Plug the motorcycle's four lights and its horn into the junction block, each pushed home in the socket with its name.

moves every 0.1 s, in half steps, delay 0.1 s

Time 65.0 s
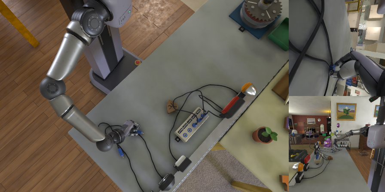C574 R492765278562576482527500596004t512526605i513550606m505537562r492534555e417697310

R501500501r500500497
R501496501m500500497
R507478502507506502500m500500497r500500498
R514452500517514503500r500500498
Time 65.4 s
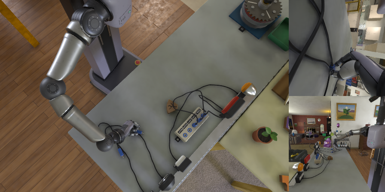C574 R492765278562576483527500596003t512527605i513548606m505537559r492534552e417697310

R525418501530528505500
R534394501539538507500m500500497r500500498
R544390500546544508500
R551400499551548507500r500500498
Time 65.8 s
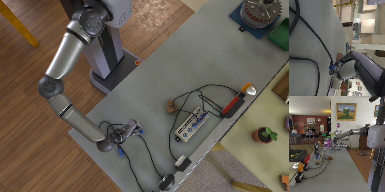C574 R495755278558580486539488591003t512527605i513548606m505537556r492534550e415694310

R558424497554550507500m500501498r500501498
R562446496556552507500
R565462496555552509500
R565470496555552509500
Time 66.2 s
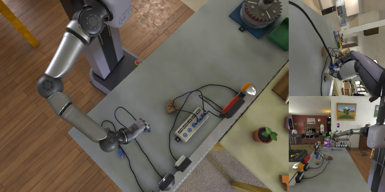C574 R504741278551586495563466570003t512527605i513548606m505538553r492535548e416693310

R567474498555552509500r499501499
R567474498555552509500
R565476499555552509500
R565476499554552507500
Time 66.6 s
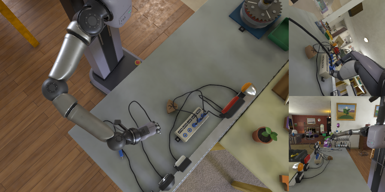C574 R515737277547588508581453535003t512527605i513548606m505538553r491536547e420695308

R565476499554552507500e521514494
R564476498554552507500
R564476498556552507500
R564476498556552507500
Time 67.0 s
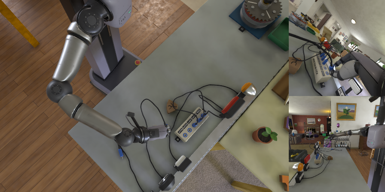C574 R525733277547586521588453495003t512527605i513548606m505538553r491536547e424696307

R565474499555552509500
R565476499555554509500
R565482499555554509500
R564494498554554507500
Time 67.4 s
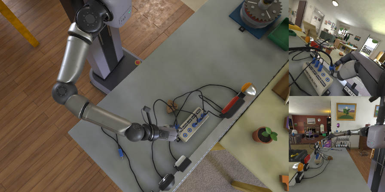C574 R537729277552579534581467452003t512527605i513548606m505538553r491536547e430695305

R564526500554552507500
R562560499551548507500
R552576500541540505500e555516495
R540574501531530504500
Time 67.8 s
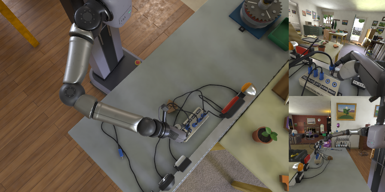C574 R547732277558571540567487427003t512527605i513548606m505538553r491536547e437694304

R524556502520520503500
R513536502513512502500
R507516502
hold
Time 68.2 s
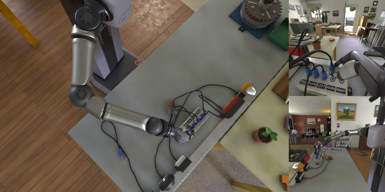C574 R552743276562566541556499417003t512527605i513548606m505538553r491536547e443697303

hold
hold
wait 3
R500508503
R499516501
